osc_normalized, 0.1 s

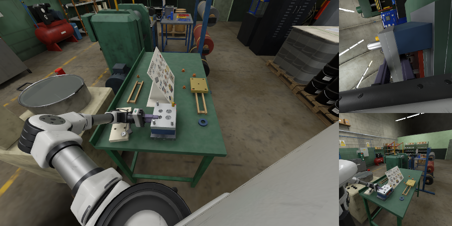R 669 -159 87, -49 -87 0, 0 0 -100, 22. Base. Head -26 47. Camera 243 -35 605, 62 -30 -73, -43 -90 0

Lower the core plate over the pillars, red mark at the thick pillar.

[0.003, 0.001, -0.005, 0.022, 0.000, 0.000, 0.31, 0.000, 0.000, 0.000, 0.000, 0.000]
